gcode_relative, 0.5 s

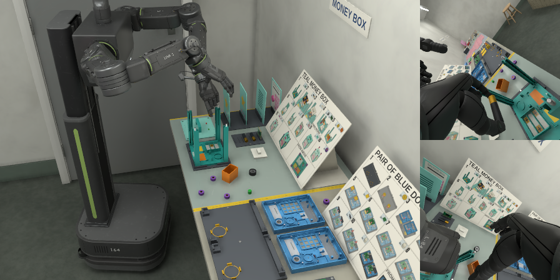R 507 -259 299, 0 0 -100, 100 0 0, 81, tips 13 -10 103, 18 89 104, 3 90 105, -11 90 102, -24 88 86. L 475 -208 186, 19 -3 -98, -29 95 -8, 31, tips 12 -8 104, 12 -66 105, 5 -38 53, -8 -35 47, -18 -35 43. Base. Camera 578 -1679 1092, -6 82 -58, 100 6 -2

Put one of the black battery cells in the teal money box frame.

T2 G91 G1 X-2.1 Y-1.5 Z-89.0 A0.1 B0.2 C-0.2 S15.7
